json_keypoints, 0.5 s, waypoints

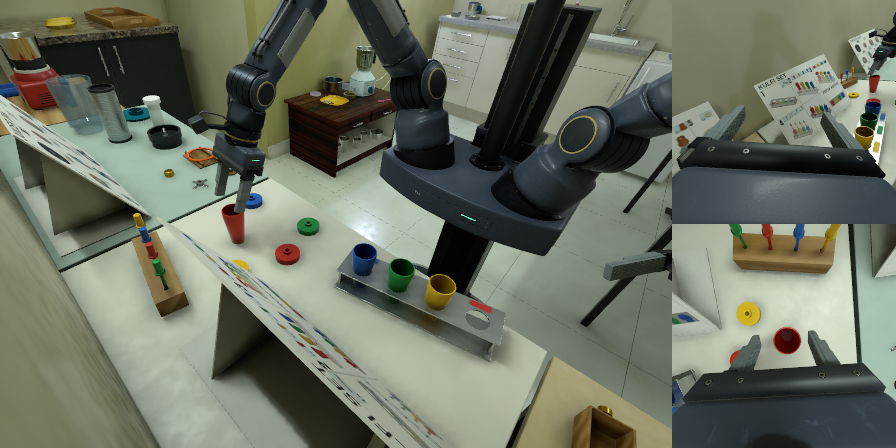R 563 -307 924, 36 -1 -93, -4 -100 0, 68. L 435 340 1079, 82 -57 -7, -56 -75 -35, 110. Base. Camera 830 218 1329, -58 -50 -64, -68 73 5
{"right": {"points": [519.6, -305.8, 1036.1, 564.3, -263.4, 924.1, 560.7, -351.4, 924.0]}, "left": {"points": [337.4, 408.5, 1087.2, 399.0, 290.9, 1055.6, 471.6, 388.3, 1101.7]}, "base": [0.0, 0.0, 0.000]}

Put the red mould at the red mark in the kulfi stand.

{"right": {"points": [520.4, -309.4, 1032.2, 565.3, -267.3, 920.2, 561.9, -355.2, 920.3]}, "left": {"points": [337.3, 408.5, 1087.2, 398.9, 290.9, 1055.6, 471.5, 388.4, 1101.7]}}
